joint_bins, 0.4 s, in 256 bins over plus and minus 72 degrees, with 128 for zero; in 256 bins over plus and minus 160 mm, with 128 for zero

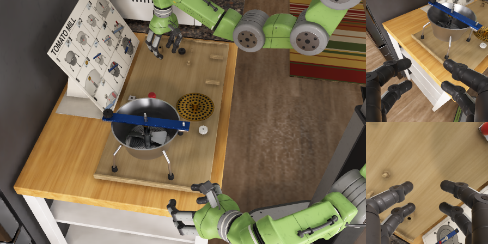R joints 36 13 47 51 59 -145 -3, 485 -491 117, 0 1 -100, 91 42 1, 37, tips 18 -27 146, 18 27 146, -18 26 146, -18 -26 147. L joints 23 -13 57 76 103 -129 74, 535 167 222, 38 -72 -58, -88 -47 0, 44, tips 18 30 146, 18 -30 146, -18 -30 146, -18 30 146. Torso joints 831. Base. Camera 629 595 1003, -12 -64 -76, -98 19 0

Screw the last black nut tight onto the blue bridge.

147 143 101 136 122 136 44 75 128 128 128 128 128 128 128 128 128 128 128 128 128 128 128 128 128 128 128 90 128 128 128 128 128 128 128 128 128 128 128 128 128 128 128 128
